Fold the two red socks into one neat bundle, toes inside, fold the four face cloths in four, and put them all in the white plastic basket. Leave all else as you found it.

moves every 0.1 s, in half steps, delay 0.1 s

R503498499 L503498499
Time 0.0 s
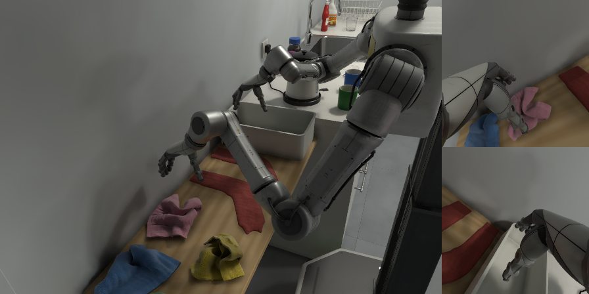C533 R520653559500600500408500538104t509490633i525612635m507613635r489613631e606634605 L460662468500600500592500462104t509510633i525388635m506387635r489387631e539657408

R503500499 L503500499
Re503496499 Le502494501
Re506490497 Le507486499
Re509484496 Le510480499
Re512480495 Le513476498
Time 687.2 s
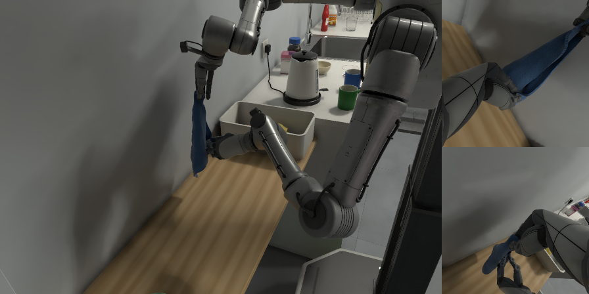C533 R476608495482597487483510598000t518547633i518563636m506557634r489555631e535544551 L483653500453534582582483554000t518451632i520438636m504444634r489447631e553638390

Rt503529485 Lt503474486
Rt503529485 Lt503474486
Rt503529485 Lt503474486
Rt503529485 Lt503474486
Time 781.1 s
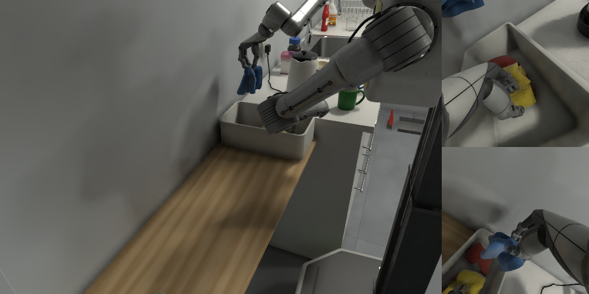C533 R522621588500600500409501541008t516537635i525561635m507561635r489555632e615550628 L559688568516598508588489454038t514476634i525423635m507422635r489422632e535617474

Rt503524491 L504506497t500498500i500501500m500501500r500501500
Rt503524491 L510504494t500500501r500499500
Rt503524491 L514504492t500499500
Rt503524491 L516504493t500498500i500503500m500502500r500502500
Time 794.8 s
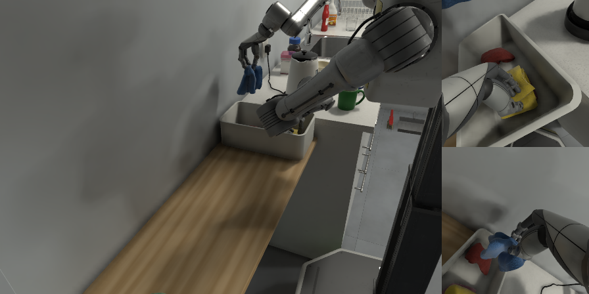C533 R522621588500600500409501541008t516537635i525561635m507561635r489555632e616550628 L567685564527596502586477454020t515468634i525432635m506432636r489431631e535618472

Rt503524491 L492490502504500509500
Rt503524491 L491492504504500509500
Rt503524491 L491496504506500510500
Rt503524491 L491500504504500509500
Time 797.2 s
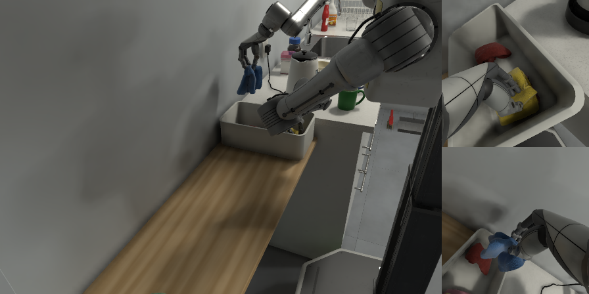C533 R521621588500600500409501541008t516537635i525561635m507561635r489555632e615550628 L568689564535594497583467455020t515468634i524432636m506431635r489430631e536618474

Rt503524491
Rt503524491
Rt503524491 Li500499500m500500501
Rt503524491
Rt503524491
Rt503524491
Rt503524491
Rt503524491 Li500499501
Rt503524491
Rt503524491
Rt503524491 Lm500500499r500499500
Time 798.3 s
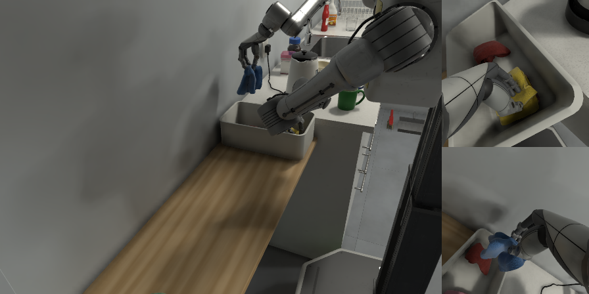C533 R522621588500600500409501541008t516537635i525561635m507561635r489555632e615550628 L569688564537593496583466455020t515468634i525431636m507431635r489431631e535618473

Rt503524491
Rt503524491
Rt503524491
Rt503524491
Rt503524491 L504500497
Rt503524491 L505500496499500497500m500500501e496494507
Rt503524491 L505500496497500496500e491486509
Rt503524491 L505500496498500495500e490484510
Rt503524491 L507500495497500494500e492482511
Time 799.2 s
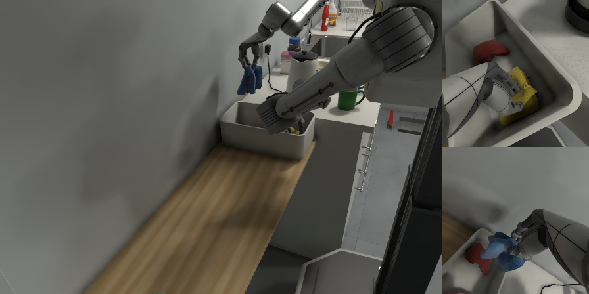C533 R521621588500600500409501541008t516537635i525561635m507561635r489555632e615550628 L569688564538592495582464456021t515468634i525431636m507431636r489430631e534616475

Rt503524491 L507500495497500494500e492486510
Rt503524491 L509498496497500494500i500500499r499500500
Rt503524491
Rt503524491 L507498495498500495500r500501500
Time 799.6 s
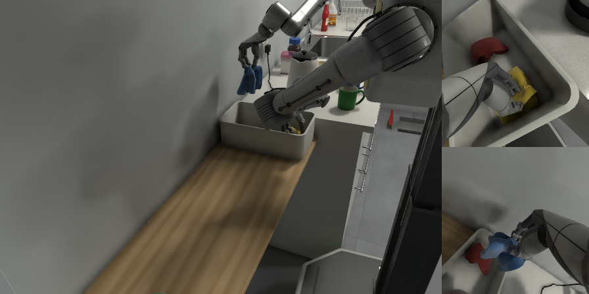C533 R521621588500600500409501541008t516537635i525561635m507561635r489555632e616550628 L571688564542591493581459457020t515468634i525431635m507431636r488430631e533614476

Rt503524491 L507500495498500495500
Rt503524491 L505500496498500495500
Rt503524491 L504500497m500501499
Rt503524491 Li500500501r500500501
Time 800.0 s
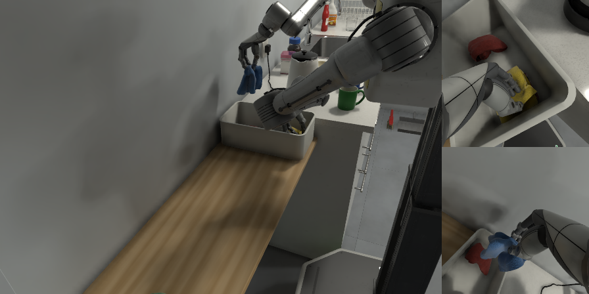C533 R522621588500600500409500541008t516537635i525561635m507561635r489555632e616550628 L571688563545589492579457457020t515468634i525431635m507431636r489431631e533614475

Rt503524491
Rt503524491
Rt503524491 Lm500499500r500499500
Rt503524491 Lm500499501
Rt503524491
Rt503524491 L501496498m500499501
Rt503524491 L501490498
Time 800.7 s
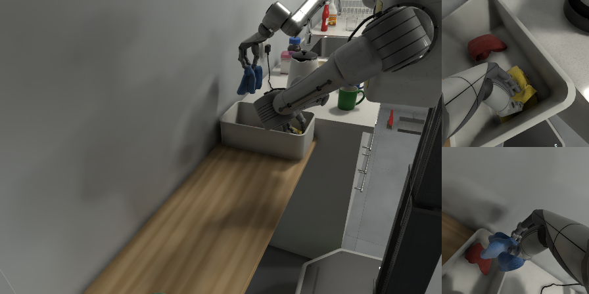C533 R522621588500600500409501541008t516537635i525561635m507561635r489555632e616550628 L572688563545589492579456457020t515468634i525431636m507432635r489431632e533614476

Rt503524491 L502484496501502503500r500499499
Rt503524491 L502478496502502505500i501500500
Rt503524491 L499472497503500506500m500499500
Rt503524491 L498468499503500506500i500500499r500501500
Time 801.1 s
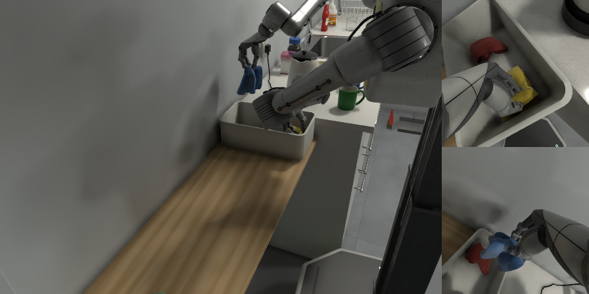C533 R522621588500600500409501541008t516537635i525561635m507561635r489555632e616550628 L572685563543590493580459456021t515468634i525431636m507431636r489430631e531613476

Rt503524491 L496468500502500508500i499500500
Rt503524491 L492468502503500511500m500501500
Rt503524491 L487468502502500513500
Rt503524491 L487470502502500513500
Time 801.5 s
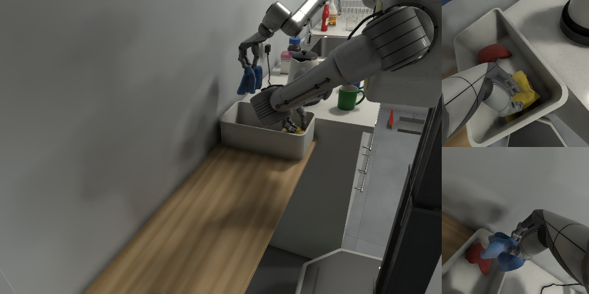C533 R522621588500600500409501541008t516537635i525561635m507561635r489555632e616550628 L570678564536593495583465456021t515468634i525431636m507431636r489431631e530611477

Rt503524491 L486470504502500513500e491478513
Rt503524491 L486470504503498511500e486468517
Rt503524491 L487470502503498511500e481458522
Rt503524491 L486472501503500511500e482458520
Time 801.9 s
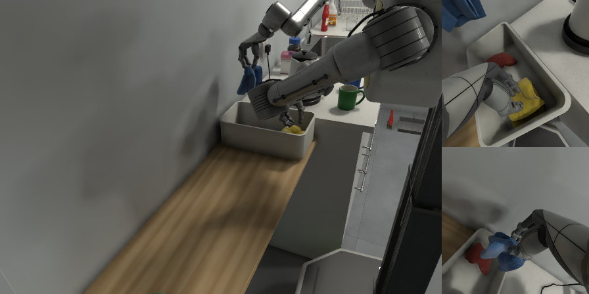C533 R522621588500600500409500541008t516537635i525561635m507561635r489555632e615550628 L566672565529596497586473456020t515468634i525431636m507432635r489431631e527605480

Rt503524491 L486472501501500510500
Rt503524491 L483472502501498510500
Rt503524491 L483472502500498512500
Rt503524491 L483472502500498512500
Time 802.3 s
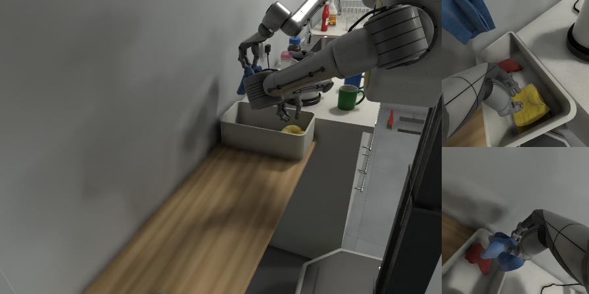C533 R522621588500600500409501541008t516537635i525561635m507561635r489555632e615550628 L563667566521598498588480456020t515468634i525431636m507432635r489431631e525600482

Rt503524491 L486474501501498510500
Rt503524491 L486476501502498508500
Rt503524491 L488480500502500508500
Rt503524491 L489484499501500507500
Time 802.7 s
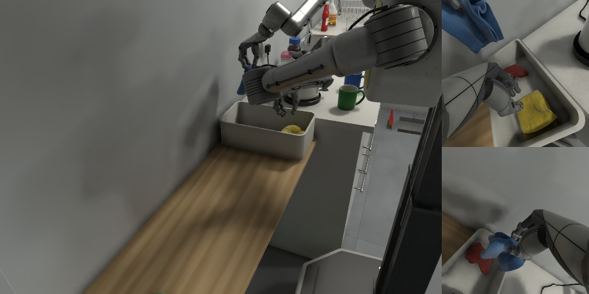C533 R522621588500600500409501541008t516537635i525561635m507561635r489555632e615550628 L559662567514599500589487457020t515468634i525431636m507432635r489431631e524597483

Rt503524491
Rt503524491 L498496499
Rt503524491 L501498498
Rt503524491
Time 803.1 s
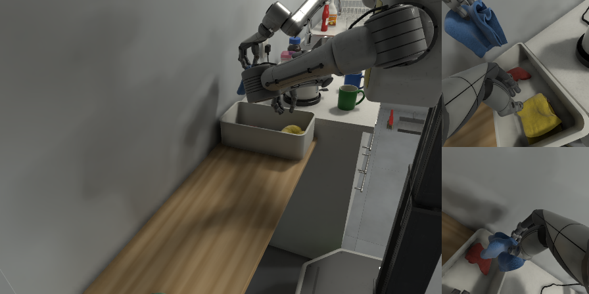C533 R522621588500600500409501541008t516537635i525561635m507561635r489555632e615550628 L557661567512599500590489457020t515468634i525431636m507432635r489431631e524596483

Rt503524491
Rt503524491 L499500497
Rt503524491 L498504499502500501500
Rt503524491 L496510500504500502500
Rt503524491 L492514502504500502500
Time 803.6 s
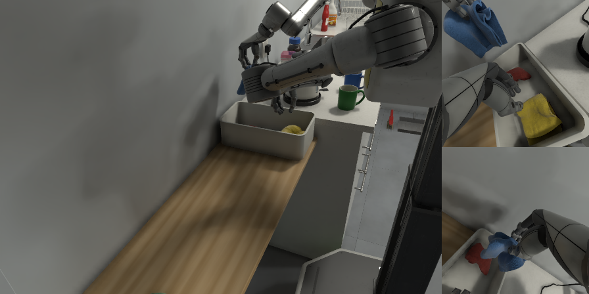C533 R522621588500600500409501541008t516537635i525561635m507561635r489555632e615550628 L557662568512599500590490457020t515468634i525431636m507432635r489431631e524597483

Rt503524491 L489516503504500502500e500500500
Rt503524491 L489518503505500503500
Rt503524491 L488520505
Rt503524491 L488520505505500503500
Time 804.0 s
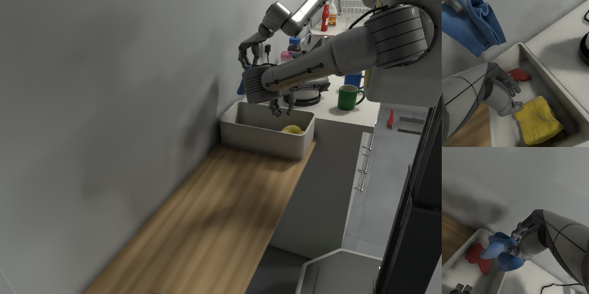C533 R522621588500600500409501541008t516537635i525561635m507561635r489555632e615550628 L555665569510599503590492457020t515468634i525431636m507432635r489431631e524597483

Rt503524491 L488520505504500505500
Rt503524491 L488520505504500505500
Rt503524491 L490520506505498503500
Rt503524491 L490520506505498503500
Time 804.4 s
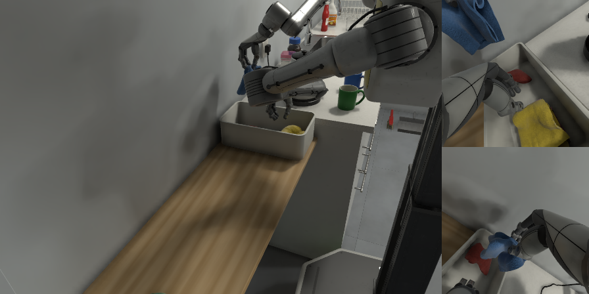C533 R522621588500600500409501541008t516537635i525561635m507561635r489555632e615550628 L552670571507600506590496457020t515468634i525431636m507432635r489431631e526600482

Rt503524491 L490520506505500503500
Rt503524491 L488520505504500505500
Rt503524491 L488520505e508504507
Rt503524491 L490520506503500504500e508504507
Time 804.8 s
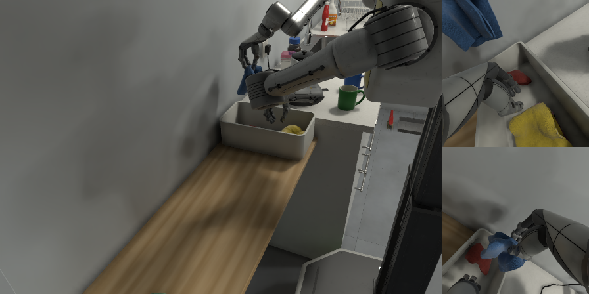C533 R522621588500600500409501541008t516537635i525561635m507561635r489555632e615550628 L549674573505599508590499457020t515468634i525431636m507432635r489431631e527602482

Rt503524491 L489520508504500505500e512510502
Rt503524491 L489520508e517520498
Rt503524491 L489520508505498503500e518524496
Rt503524491 L489520508505498503500e520526497
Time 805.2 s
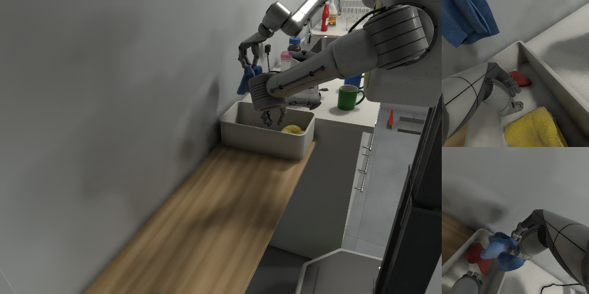C533 R522621588500600500409500541008t516537635i525561635m507561635r489555632e615550628 L547680575503599510590502457020t515468634i525431636m507432635r489431631e530605482

Rt503524491 L489520508504498505500e521520500
Rt503524491 L491520509
Rt503524491 L491520509503500504500
Rt503524491 L490520506504500505500
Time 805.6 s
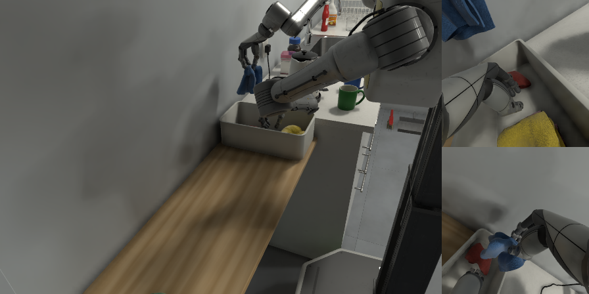C533 R522621588500600500409500541008t516537635i525561635m507561635r489555632e616550628 L544684578500599513591505458020t515468634i525431636m507432635r489431631e534608483

Rt503524491 L491520504504498505500
Rt503524491 L491522504503498506500e524518502
Rt503524491 L493524505503500506500e530526498
Rt503524491 L495528504e533528498
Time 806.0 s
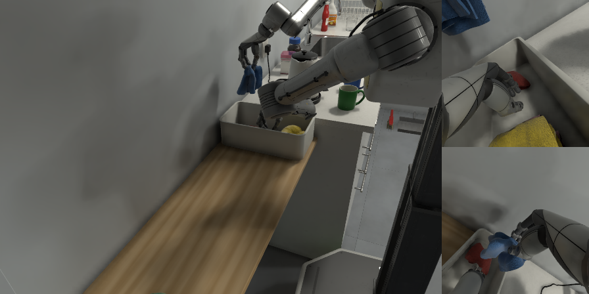C533 R521621588500600500409501541008t516537635i525561635m507561635r489555632e615550628 L542689579497599515591509459020t515468634i525431636m507432635r489431631e538612483

Rt503524491 L495524502504500505500e527520501
Rt503524491 L493520501505500507500
Rt503524491 L490514501504500509500
Rt503524491 L489510503505500512500
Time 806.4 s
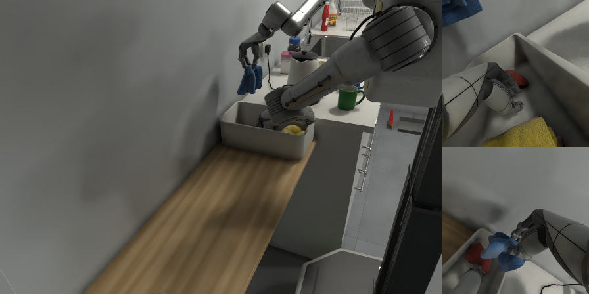C533 R522621588500600500409501541008t516537635i525561635m507561635r489555632e615550628 L540695581493598517590514459020t515468634i525431636m507432635r489431631e543615483

Rt503524491 L484504505507500513500
Rt503524491 L481502506507500513500
Rt503524491 L485500503504500509500
Rt503524491
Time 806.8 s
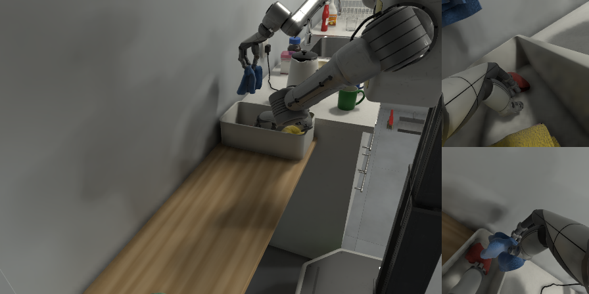C533 R522621588500600500409501541008t516537635i525561635m507561635r489555632e615550628 L536696583484597521589523460020t515468634i525431636m507432635r489431631e545616484

Rt503524491
Rt503524491
Rt503524491
Rt503524491
Rt503524491
Rt503524491 L499498497
Rt503524491 L498498499498502499500
Rt503524491 L496498500497504496500
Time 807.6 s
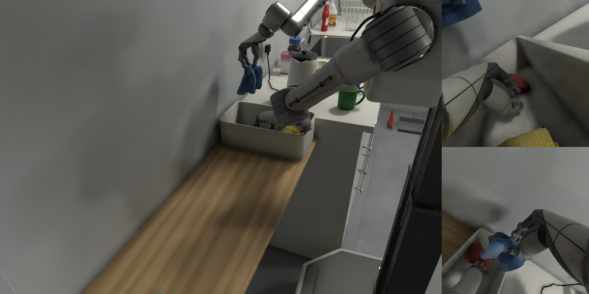C533 R522621588500600500409501541008t516537635i525561635m507561635r489555632e615550628 L535696583484596521588524460020t515468634i525431636m507432635r489431631e545616484

Rt503524491 L492496498498504495500
Rt503524491 L489496499498504495500
Rt503524491 L488496500498506495500
Rt503524491 L488498500497504494500
